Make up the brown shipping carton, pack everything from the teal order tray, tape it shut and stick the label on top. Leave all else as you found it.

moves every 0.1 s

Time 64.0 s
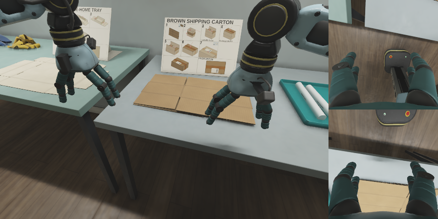C538 R546564326500600500401500511112t519434631i519566631m481566631r481434631e600523273 L450555338500600500599500489112t519566631i519434631m481434631r481566631e401515281 E506538

R500500499 L500499499
E496509
E486530
E476550
E473555
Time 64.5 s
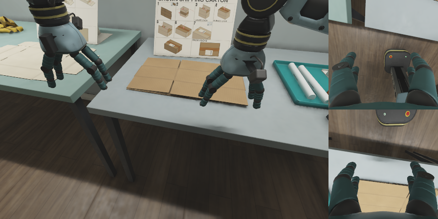C545 R540561330500600500400500505112t519434631i519566631m481566631r481434631e597520280 L444553336500600500600500495112t519566631i519434631m481434631r481566631e398513276 E503546

E481540
hold
hold
hold
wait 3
R501499499
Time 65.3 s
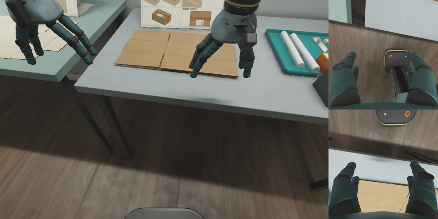C551 R535560333500600500400500500112t519434631i519566631m481566631r481434631e594518287 L439551335500600500600500500112t519566631i519434631m481434631r481566631e396511273 E500552

R501495499e499497501 L500496499e501496501
R500489499e499491501 L500490499e501491501
R500482499e499483501 L501482499e501483501
R500475499e499476501 L501474499e501477501
R500468499e499471500 L501468499e502472501
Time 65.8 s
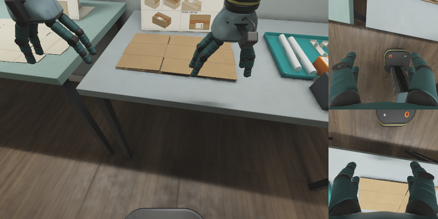C551 R535559333500600500400500500112t519434631i519566631m481566631r481434631e594519287 L439550335500600500600500500112t519566631i519434631m481434631r481566631e396512273 E500552

R500466499e498470500 L500466499e502470501
R500467499e499471501 L500468499e502471501
R500470499e499472501 L500470499e501471501
R500471499e500472501 L500470499e501471501
R501471499e500471501 L500470499e501471501
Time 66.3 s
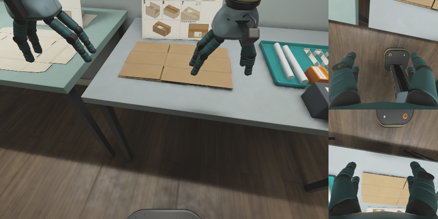C551 R535558333500600500400500500112t519434631i519566631m481566631r481434631e594519287 L439549335500600500600500500112t519566631i519434631m481434631r481566631e397511273 E500552

R501470499e500471500 L500470499e501471501
R501472499e500472501 L501472498e500472501
R500471499e499471501 L501471499e501471501
R500472499e500472501 L500472499e500471501
R500470499e499471501 L500470499e501470501
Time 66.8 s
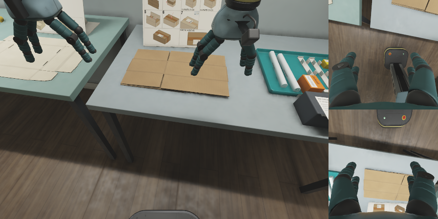C551 R535558333500600500400500500112t519434631i519566631m481566631r481434631e594519287 L439549335500600500600500500112t519566631i519434631m481434631r481566631e397511273 E500552

R500470499e499471501 L500470499e501471501
R500470499e499471500 L500470498e501471501
R500472499e500472501 L501472499e500472501
R500477499e501473501 L501477499e499473501
R501484498e501480501 L501484499e499480501
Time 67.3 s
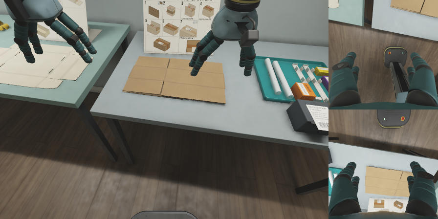C551 R535559333500600500400500500112t519434631i519566631m481566631r481434631e594519287 L439550335500600500600500500112t519566631i519434631m481434631r481566631e397512273 E500552

hold
R501496499
hold
L500498499
hold
hold
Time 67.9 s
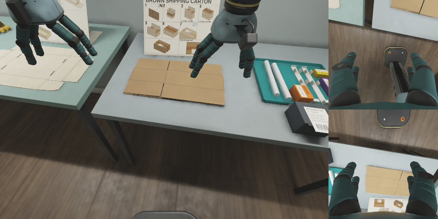C551 R535559333500600500400500500112t519434631i519566631m481566631r481434631e594518287 L439551335500600500600500500112t519566631i519434631m481434631r481566631e396511272 E500552

hold
E493499
E471498
E438496
E405494
E382492
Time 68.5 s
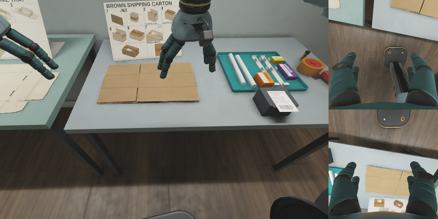C550 R508560339500600500403500474112t519434631i519566631m481566631r481434631e577519309 L415551315500600500597500526112t519566631i519434631m481434631r481566631e390511244 E485551

E376491
E389492
E418494
hold
hold
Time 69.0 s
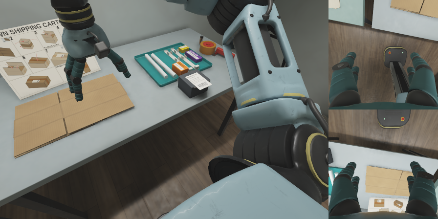C548 R458560330500600500426500433112t519434631i519566631m481566631r481434631e534519336 L386552267500600500574500567112t519566631i519434631m481434631r481566631e397512192 E458549

hold
hold
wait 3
E506501
E528502
E561504
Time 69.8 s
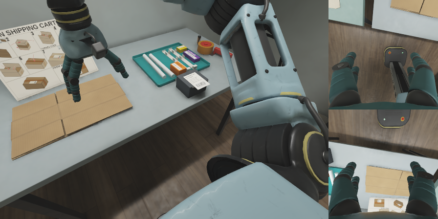C548 R460560331500600500425500434112t519434631i519566631m481566631r481434631e535519335 L387552268500600500575500566112t519566631i519434631m481434631r481566631e396512194 E459549

E595507
E618508
E624509
E612507
E582506
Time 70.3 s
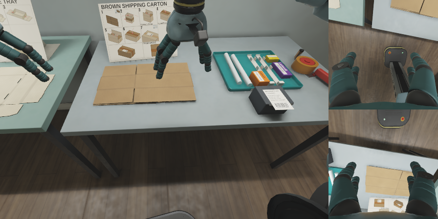C551 R518560337500600500401500484112t519434631i519566631m481566631r481434631e584518301 L423551323500600500599500516112t519566631i519434631m481434631r481566631e391511255 E491551

hold
hold
hold
hold
hold
hold
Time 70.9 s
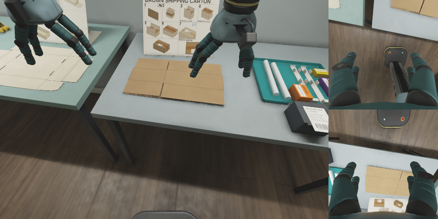C551 R535559333500600500400500500112t519434631i519566631m481566631r481434631e594518287 L438551335500600500600500500112t519566631i519434631m481434631r481566631e396511272 E500552

hold
Lt500501500i500499500m500499500r500501500
Lt500508496i500492496m500492496r500508496
Lt500518490i500482490m500482490r500518490
Lt500524485i500476485m500476485r500524485
Lt500520486i500479485m500479485r500521485
hold
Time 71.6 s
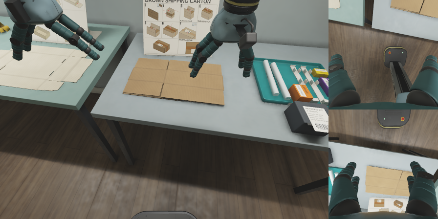C551 R535559333500600500400500500112t519434631i519566631m481566631r481434631e594518287 L438551335500600500600500500112t519592615i519410617m481410617r481590617e396511272 E500552

hold
hold
hold
B502501499
B507502497
B516505494
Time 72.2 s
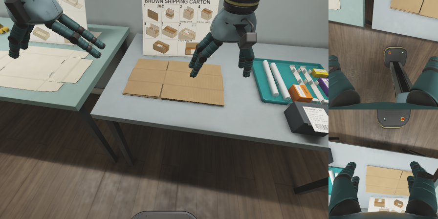C551 R534559334500600500400500500112t519434631i519566631m481566631r481434631e594518287 L438551335500600500600500500112t519594613i519407614m481407614r481593614e396511272 E500552

B526508491
B535511487
B542514484
B548516482
B553517481
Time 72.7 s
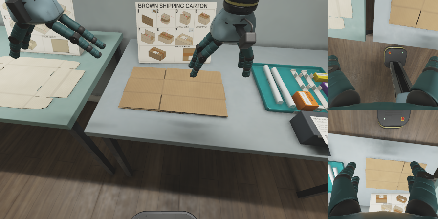C551 R535560334500600500400500500112t519434631i519566631m481566631r481434631e594518287 L438551335500600500600500500112t519594613i519407614m481407614r481593614e396511273 E500552

B556517480
B558517479
B557517479
B555517479
B552516480
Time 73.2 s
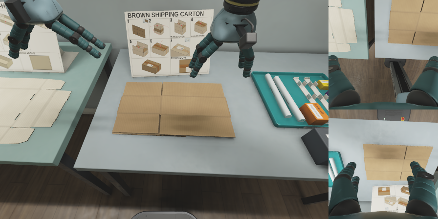C551 R535560333500600500400500500112t519434631i519566631m481566631r481434631e595518284 L438551334500600500600500500112t519594613i519407614m481407614r481593614e397511268 E500552

B547515482
B541513485
B533511488
R501499497 B524508491
B515505495
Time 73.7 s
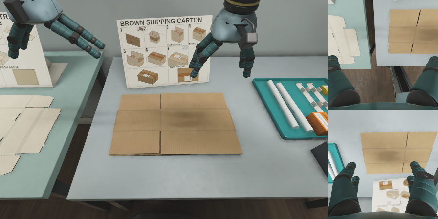C552 R535559333500600500400500500112t519434631i519566631m481566631r481434631e595518285 L438551334500600500600500500112t519594613i519407614m481407614r481593614e397511270 E500552

hold
hold
hold
hold
hold
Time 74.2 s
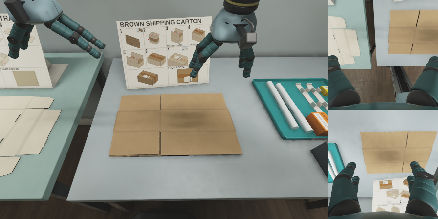C551 R534559333500600500400500500112t519434631i519566631m481566631r481434631e594518287 L438551335500600500600500500112t519594613i519407614m481407614r481593614e396511272 E500552

hold
hold
hold
R501503504506495499500t500501500i500499500m500499500r500501500 L501504500500496499500t500492506i500508506m500508506r500492506
R501507512513488497500t500506502i500490503m500490503r500510503 L502511502500492498500t500487509i500513509m500513509r500487509
